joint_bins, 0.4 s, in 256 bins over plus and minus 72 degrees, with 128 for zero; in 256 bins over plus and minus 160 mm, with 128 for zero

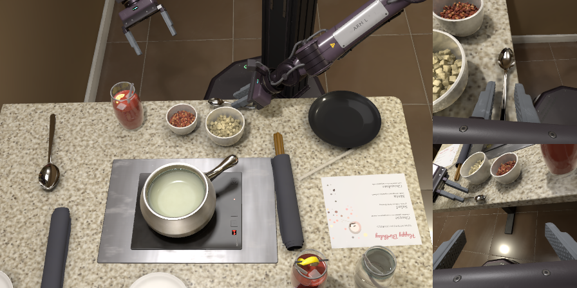R joints 9 39 -28 102 -59 -6 -126, 424 -49 875, 15 78 -61, 79 -46 -40, 110. L joints -23 65 -23 107 -22 3 -148, 366 229 789, 42 -58 -70, -81 -59 0, 26. Torso joints 786. Camera 1013 930 1975, -35 -44 -83, -72 69 -6

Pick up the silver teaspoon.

128 128 128 128 128 128 128 255 132 124 125 124 127 128 125 60 128
